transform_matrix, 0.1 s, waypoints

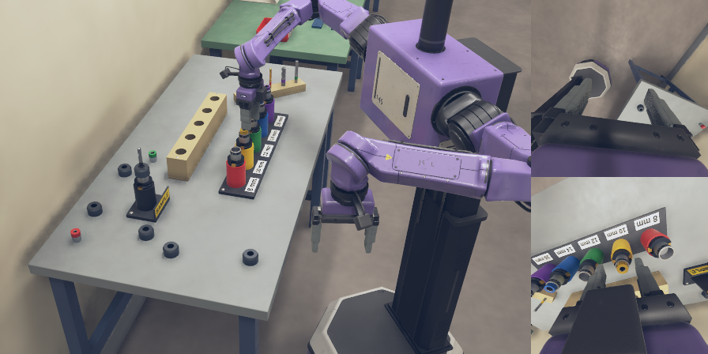R 383 -351 179, -1 -1 -100, 66 75 -1, 54. L 424 348 308, 1 0 -100, 94 -33 1, 94. Base. Camera 869 1127 1125, -27 -75 -60, -94 33 1
right matrix: -0.752 0.659 -0.007 0.383 0.659 0.752 -0.005 -0.351 0.002 -0.009 -1.000 0.179; gripper: 0.054
left matrix: 0.328 0.945 0.007 0.424 0.945 -0.328 -0.005 0.348 -0.002 0.008 -1.000 0.308; gripper: 0.094
base: 0.000 0.000 0.000

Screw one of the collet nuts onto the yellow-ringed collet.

right matrix: -0.978 0.211 0.002 0.425 0.211 0.977 0.003 -0.228 -0.001 0.004 -1.000 0.164; gripper: 0.061
left matrix: 0.842 0.540 -0.003 0.392 0.540 -0.842 0.000 0.417 -0.002 -0.001 -1.000 0.276
